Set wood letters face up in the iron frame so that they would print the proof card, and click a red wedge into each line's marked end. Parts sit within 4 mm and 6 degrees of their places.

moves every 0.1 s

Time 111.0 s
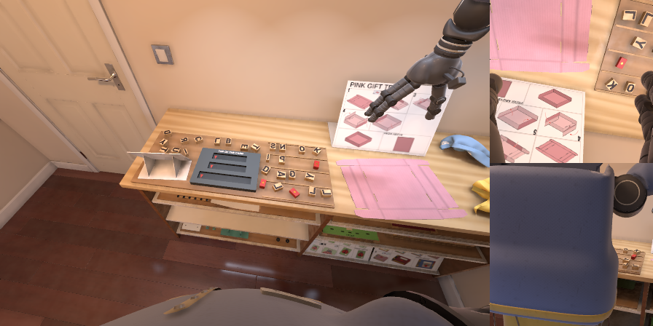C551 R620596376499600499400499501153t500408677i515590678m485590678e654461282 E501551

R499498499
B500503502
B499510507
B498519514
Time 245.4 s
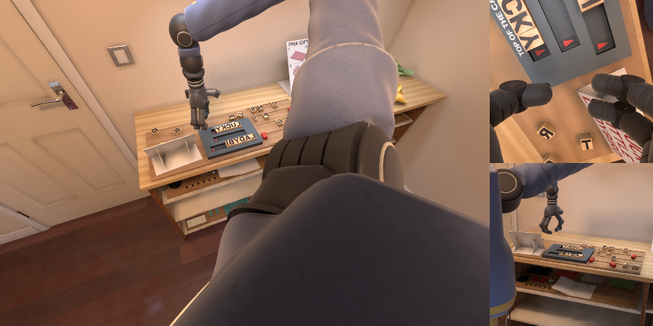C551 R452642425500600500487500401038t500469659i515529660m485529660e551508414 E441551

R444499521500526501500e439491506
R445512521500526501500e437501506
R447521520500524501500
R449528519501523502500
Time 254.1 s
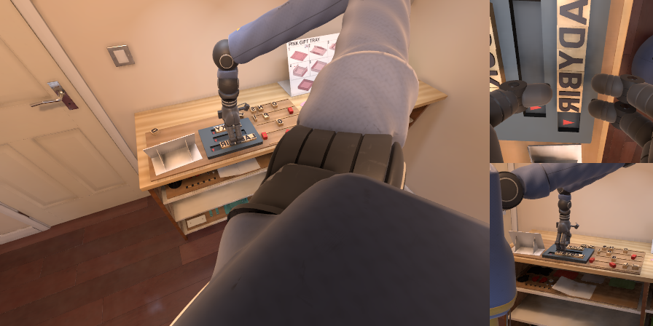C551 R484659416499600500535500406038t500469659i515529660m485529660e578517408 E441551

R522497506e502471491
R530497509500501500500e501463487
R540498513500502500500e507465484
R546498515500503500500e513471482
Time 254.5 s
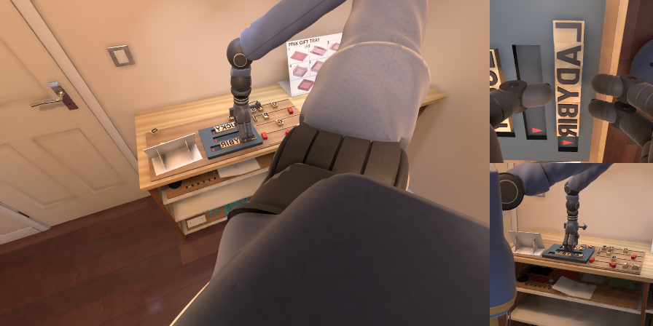C551 R496659420500600499533499406038t500469659i515529660m485529660e580502402 E441551

R553498517500503500500e515474481
R558498518500503500500e514475481
R561498520501503500500e513476481
R560499520501503500500
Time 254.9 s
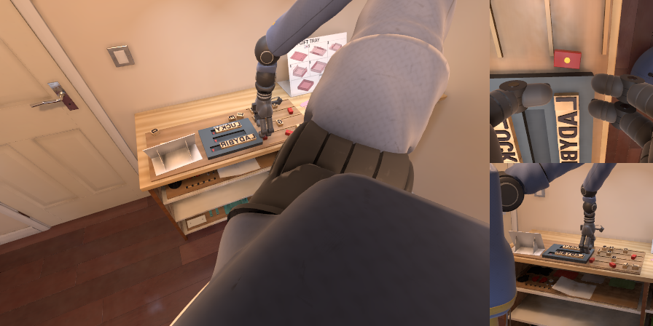C551 R519659428500600499529499404038t500469659i515529660m485529660e586490393 E441551

R559498519500503500500
R560498519500503499500
R561499519500503499500
R560501520501503500500
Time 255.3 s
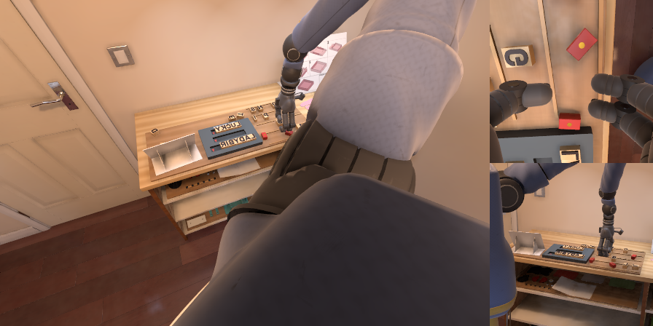C551 R544659437500600499524499403038t500469659i515529660m485529660e590483387 E441551

R557504519501503500500
R551507516501503499500
R537509511500502499500
R522508506
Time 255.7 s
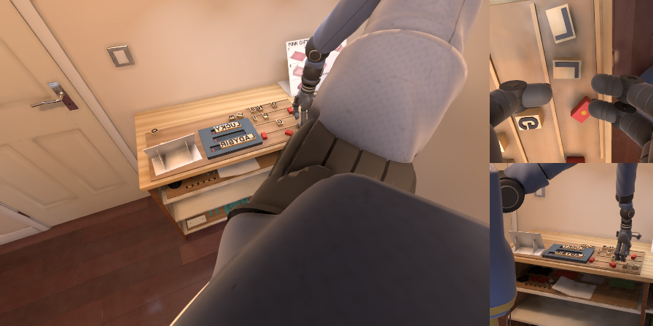C551 R567662445500600500520500402038t500469659i515529660m485530660e592484386 E441551

R510505502501501500500
R503502500
hold
hold
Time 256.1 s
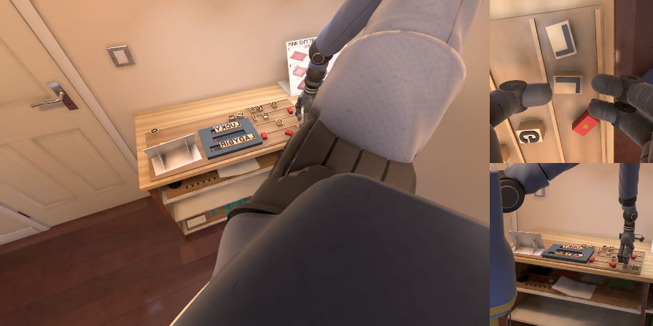C551 R571665447499600500519500402038t500469659i515529660m485530660e593485386 E441551

hold
R499501500500498499500
R498504500500497499500
R498509500500496500500
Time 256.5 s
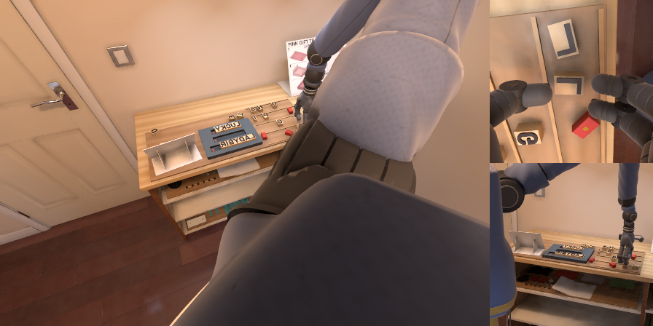C551 R570666447500600500522500402038t500469659i515529660m485530660e593486387 E441551

R498512500500496500500
R499510500
R500506500
R500501499
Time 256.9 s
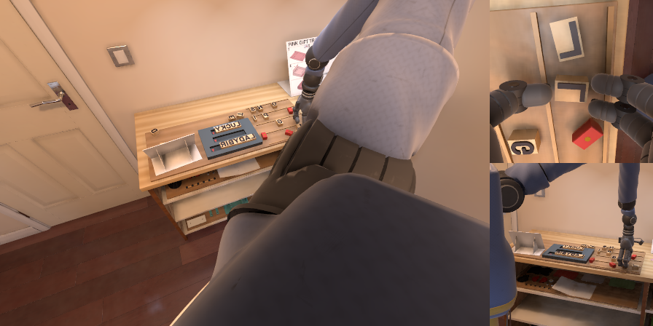C551 R570671447500600500525499403038t500469659i515529660m485530660e592490389 E441551

hold
hold
R500499499t500506500i500496500m500496500
Rt500507500m500495500
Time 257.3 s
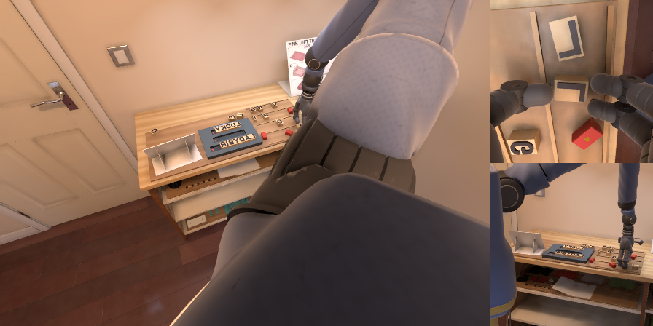C551 R570671448500600500525500403034t500472659i515527660m485528660e592490390 E441551

Ri500495500m500495500
Ri500495500m500495500
Rt500498499i500499500m500499499
Rt500500498i500499499m500499499
Rt500501498
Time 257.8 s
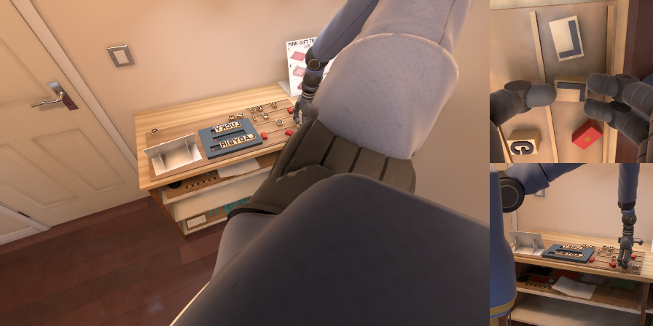C551 R570671448500600500525500403029t500473658i515525659m485525659e592490390 E441551

Rt500503499i500498499m500498499
Ri500498500
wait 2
R500493498
R500486498501500501500
R498474498
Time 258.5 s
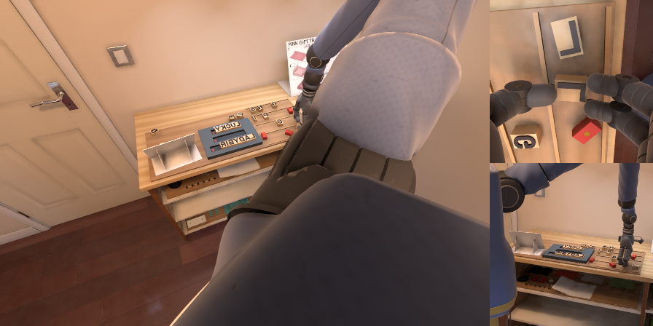C551 R570667447500600500525500403029t500474658i515525660m485525659e592488388 E441551

R494466497
R482471496500499500500
R469481494499498500500
R454492492499498500500
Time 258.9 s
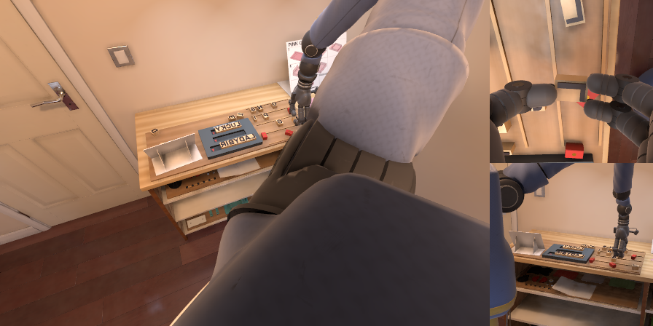C551 R560657446500600500527500404029t500474658i515525660m485525659e591481385 E441551

R444497491500497500500
R439499490500497500500
R437498489500497500500
R438498488500497500500e486519520
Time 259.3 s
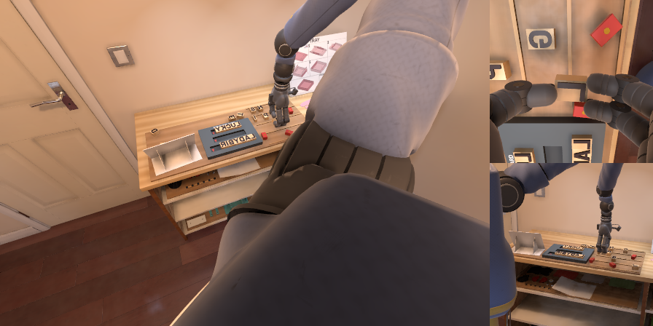C551 R534657442500600500531500405029t500474658i515525660m485525659e587485390 E441551

R437498488500497500500e484522521
R437498489500497501500
R439499490500497501500
R444500490500497501500
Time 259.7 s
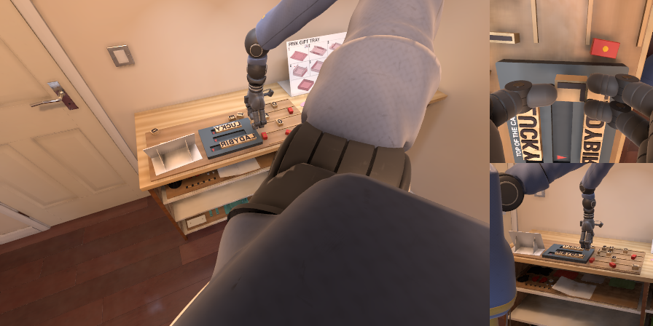C551 R511657439500600501534501406028t500474658i515524660m485525659e580494398 E441551

R452503491
R467507494500499500500
R481511496500499500500
R492513497
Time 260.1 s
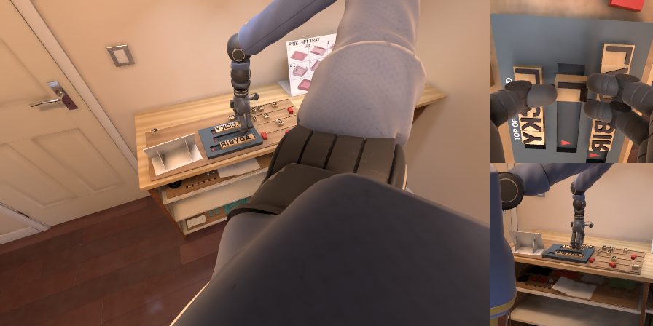C551 R496660436500600500536500407029t500474658i515525660m485525659e575504405 E441551

R498511498
R501508498
R500503498
hold
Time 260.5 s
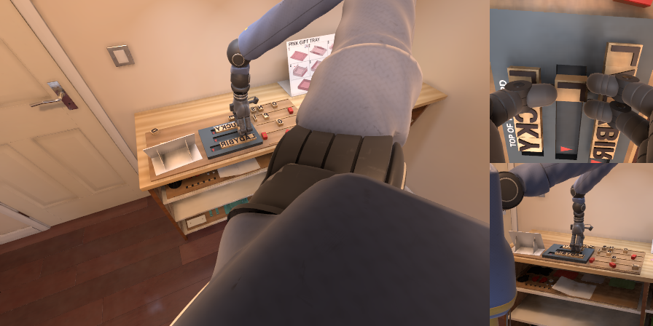C551 R495665436500600500537500407029t500474658i515525660m485525659e574508407 E441551

hold
hold
R502498500
R504499501
R505500501500499500500
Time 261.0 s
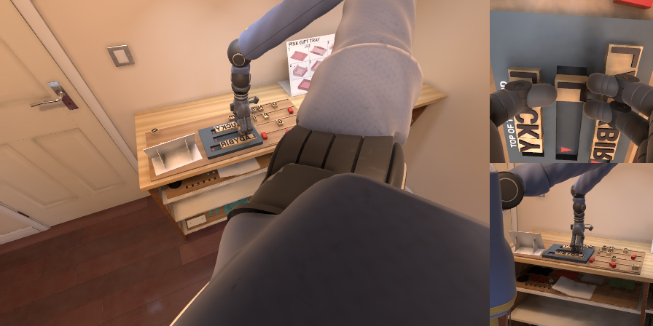C551 R495664436500600500537500407029t500474658i515525660m485525659e575508406 E441551

R505500501
R504501501
R502502500
R501503499
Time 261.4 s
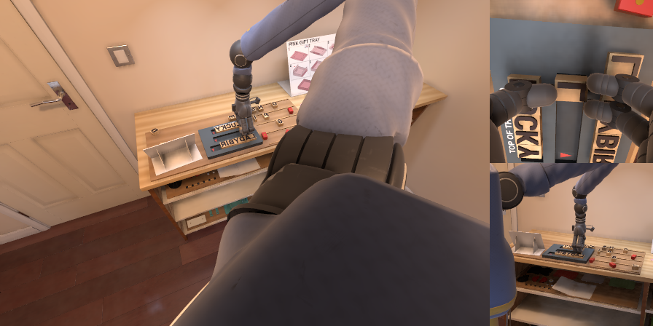C551 R497666437500600500538500407029t500474658i515525660m485525659e575508406 E441551

R500502499e497505503
R500502498
R501502499
R502502499
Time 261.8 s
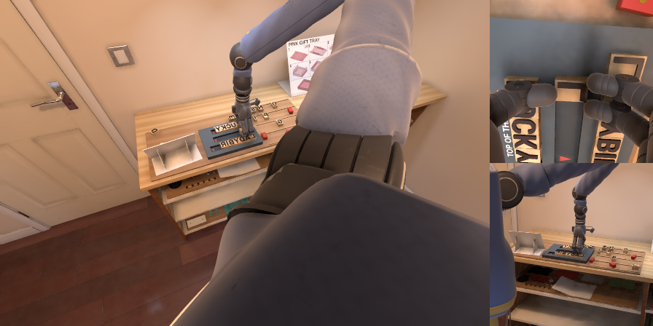C551 R497668437500600500538500407029t500474658i515525660m485525659e575509407 E441551

Ri500497499m500497500
hold
hold
Rt500502499i500498499m500499499
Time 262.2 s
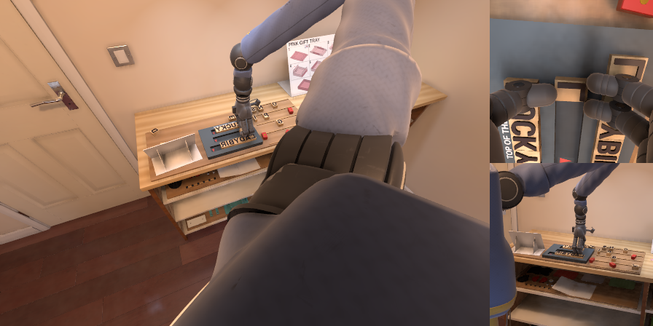C551 R497668437500600500537500407028t500474658i515524660m485524660e575509407 E441551

Rt500501500i500499500m500500499
Rt500499500i500501500m500502500
R501496499t500497500i500503500m500503500
R501492499t500495500i500505500m500504500
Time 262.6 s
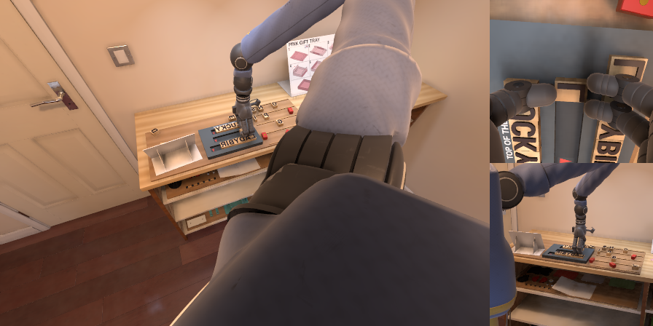C551 R498668437500600500537500407030t500473658i515525660m485526660e575509407 E441551

R501488500t500496500
R504483506m500502500
R509480516
R516485529m500501500
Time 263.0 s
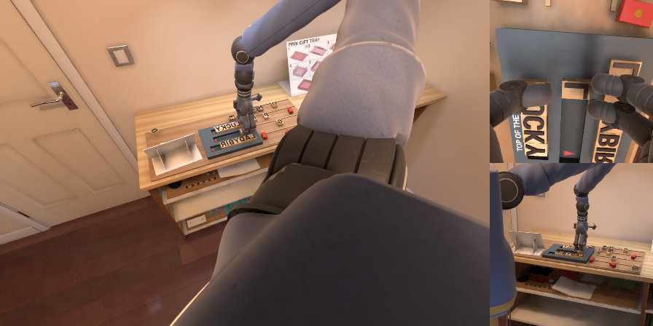C551 R499662441500600500537500407038t500469658i515529660m485529660e576504405 E441551

R522492539500499499500
R524498543
R523501542e496506504
R518504531501499500500
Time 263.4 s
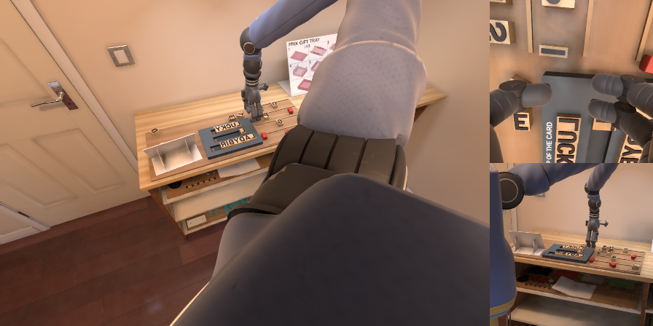C551 R509661458500600499538499408038t500469658i515529660m485529660e575504405 E441551

R511506518
R505506506
R502503501
R500501499
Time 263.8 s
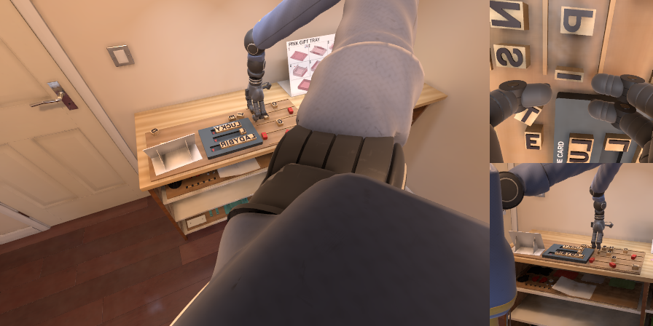C551 R512664464500600500539500408038t500469658i515529660m485529660e575506406 E441551

hold
hold
hold
R500501499500501500500
R500504499500503500500
